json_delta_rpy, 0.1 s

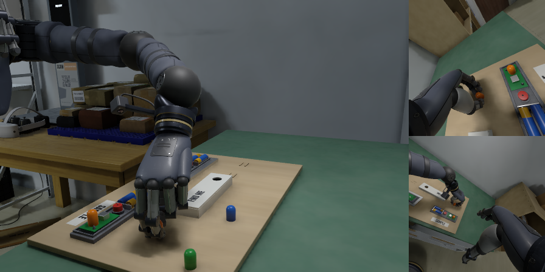R 446 -63 297, 0 0 -100, 100 0 0, 96, tips 15 -12 123, 21 106 124, 4 106 125, -13 107 122, -28 104 102. L 668 31 30, 0 0 -100, -38 92 0, 16, tips 15 -31 124, 24 -62 125, 6 -61 125, -10 -40 66, -21 -39 59. Camera 999 -323 286, -55 80 -24, 83 56 -3

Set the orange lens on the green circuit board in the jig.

{"left": {"grip": 0.09, "thumb": {"thumb_x": 0.0, "thumb_y": -0.9, "thumb_z": 0.0}, "index": {"index_x": 0.0, "index_y": 1.7, "index_z": 0.0}}}
